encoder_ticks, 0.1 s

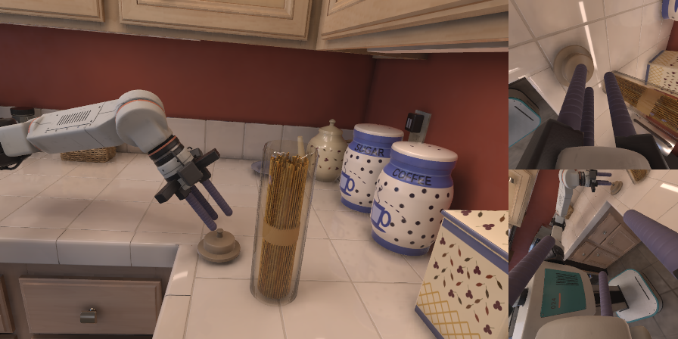R joints 155 69 45 127 8 -52 132, 432 -71 287, 1 94 -34, 100 -3 -5, 116. L joints 157 97 37 118 51 85 90, 589 484 85, 60 -1 -80, 80 0 60, 33. Torso joints 676. Camera 603 -97 402, 9 94 -34, 99 -6 8
3817,2837,2557,3496,2139,1455,3555,116,3836,3151,2471,3389,2633,3012,3076,33,676

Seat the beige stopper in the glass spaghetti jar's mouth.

3817,2837,2557,3496,2138,1456,3555,116,3836,3150,2471,3392,2630,3015,3077,33,676
